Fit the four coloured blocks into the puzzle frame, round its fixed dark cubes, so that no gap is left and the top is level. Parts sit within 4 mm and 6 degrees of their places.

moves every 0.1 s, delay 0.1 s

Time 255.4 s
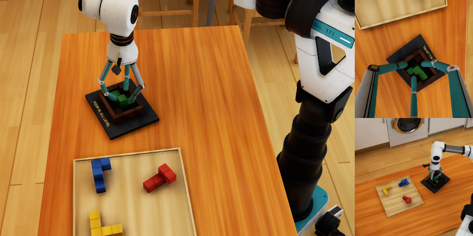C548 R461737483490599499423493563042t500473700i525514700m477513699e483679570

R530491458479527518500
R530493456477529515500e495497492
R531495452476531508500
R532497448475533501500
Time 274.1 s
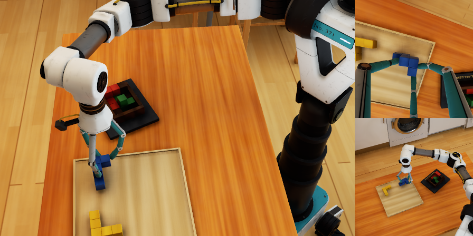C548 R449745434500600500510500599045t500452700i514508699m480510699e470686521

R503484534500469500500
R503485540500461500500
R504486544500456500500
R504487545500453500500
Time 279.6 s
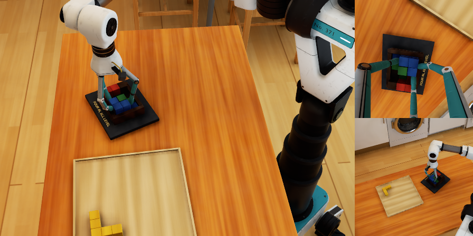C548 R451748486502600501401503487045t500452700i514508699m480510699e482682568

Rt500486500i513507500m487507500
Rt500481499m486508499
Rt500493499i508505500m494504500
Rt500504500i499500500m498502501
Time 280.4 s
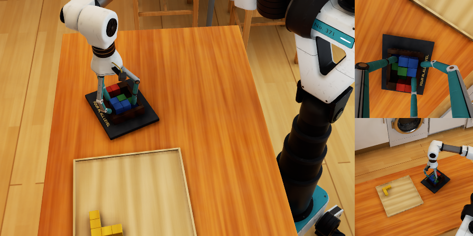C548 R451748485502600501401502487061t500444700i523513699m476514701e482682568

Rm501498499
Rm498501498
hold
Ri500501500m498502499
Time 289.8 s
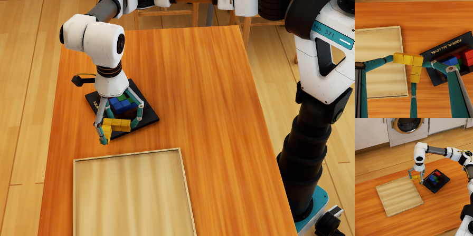C548 R458738461499600501555500583076t500436699i524515701m464520700e474686547

R509489559501548500500
R509491561501548500500
R509493560501546500500
R508499551500538500500
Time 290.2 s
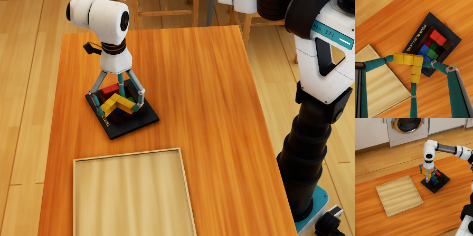C548 R460735479500600501589499546076t500436699i524515701m464520700e480684564

R506504539500529500500
R505508526500518500500
R503510515501511499500
R502511508
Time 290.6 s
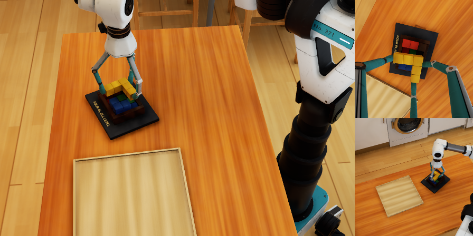C548 R461737491501600501599499517076t500436699i524515701m464520700e486682574

R502510504
R502507502
hold
hold
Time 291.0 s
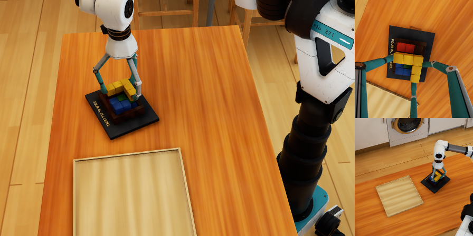C548 R461740493501600502599498514076t500436699i524515701m464520700e486682575

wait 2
R501500500
R501502499
R501504499501501500500
R502504499
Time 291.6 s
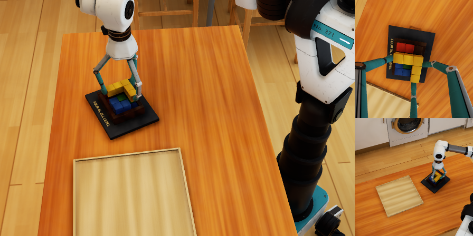C548 R461741493501600502599498514076t500436699i524515701m464520700e486682575

R502504499
hold
hold
hold
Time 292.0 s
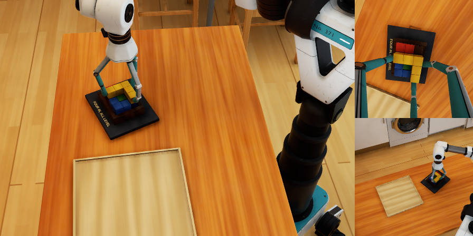C548 R461742492502600502599498513076t500436699i524515701m464520700e486682575

R501500501
hold
R501501500
R501502500
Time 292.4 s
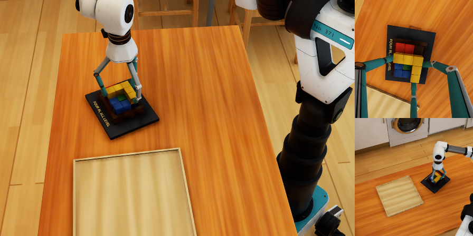C548 R461743493502600502599498513076t500436699i523515701m464520700e486682575

R501505499
R501506499
R501507499
R501506499
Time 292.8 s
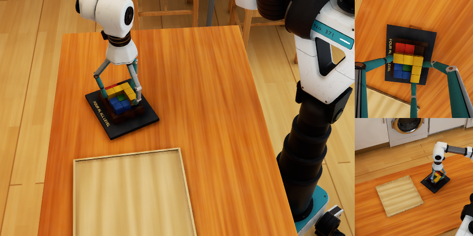C548 R461745492502600502599498513076t500436699i524515701m464520700e486683575

R501506500
R501506500
R501505500
R502505500
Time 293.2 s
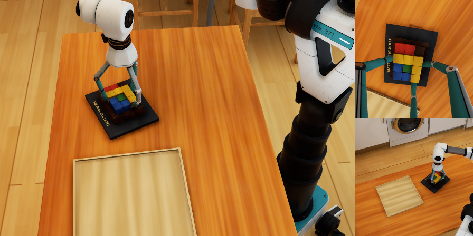C548 R461747492502600502599498513076t500436699i524515701m464520700e486683575

R502504500
hold
hold
hold
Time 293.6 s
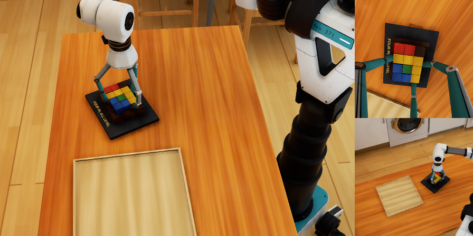C548 R461748492502600502599498513076t500436699i524515701m464520700e486683575

Rt500484499i512507500m492505500
Rt500480498i516509500m487508500
Rt500476496i516510500m482510499
Rt500493499i509505499m494503499
Rt500506502i499499499m503498500
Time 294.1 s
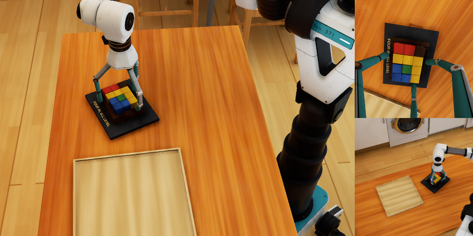C548 R461749492502600502599498513113t500414696i539524701m450528699e486683575

Rt500511503i496496499m508496500
Rt500509502i495497500
Ri497498500m503499500
hold
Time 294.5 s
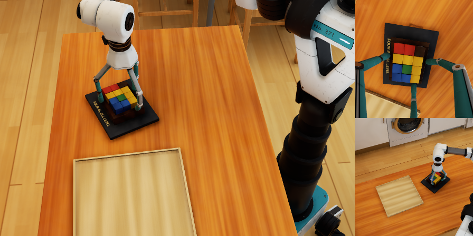C548 R461748492502600502599498513098t500425699i535521700m457525699e486683575

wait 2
R502489500t500510500i521512500m487507500
R502479500t500504500i526515500m482510500
R503464500t500497500i528515499m479512500
R506453500499500501500t500489500i517509499m485509500
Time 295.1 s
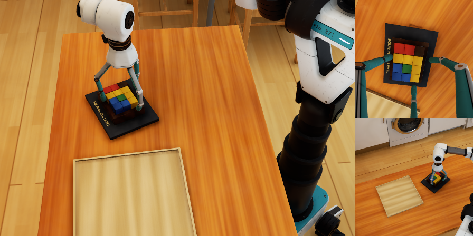C548 R461745492502600502599498513119t500431699i556533700m443533700e486683575

R513443503498500503500
R523437506498499505500
R535437510497500507500i501501500
R544441512497500508500
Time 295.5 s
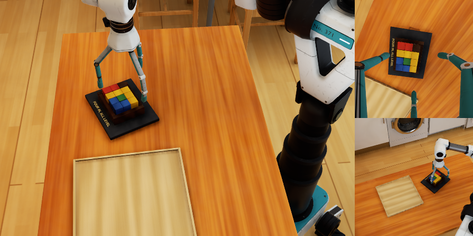C548 R465729493498600500599502513144t500421699i568539699m432539700e487680576

R545451512498500507500
R542460512498500505500e511488514
R534470509499500503500
R525477506499500502500
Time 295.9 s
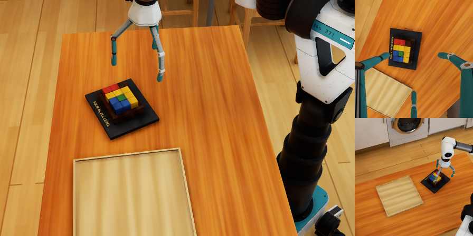C548 R477714497491600497599510513144t500421699i568539699m432539700e490676580

R516486504
hold
hold
hold
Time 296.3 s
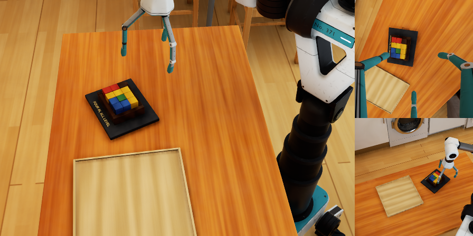C548 R481710498489599497599511513144t500421699i568539699m432539700e490675580

R502498500
hold
hold
hold
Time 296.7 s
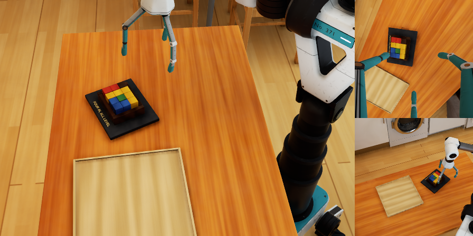C548 R481710498490599497599511513144t500421699i568539699m432539700e490675580

hold
hold
hold
hold
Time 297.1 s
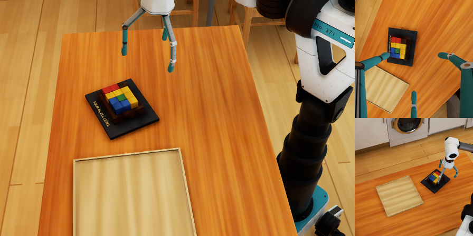C548 R481710498490599497599511513144t500421699i568539699m432539700e490675580

done
